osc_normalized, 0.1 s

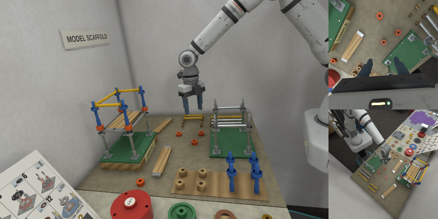R 590 109 994, -1 -1 -100, -51 -86 1, 62. Base. Camera 263 864 1317, 50 -79 -35, -86 -49 -14

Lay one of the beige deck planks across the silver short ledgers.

[0.058, 0.096, -0.046, 0.004, -0.009, -0.111, -0.14, 0.000, 0.000, 0.000]
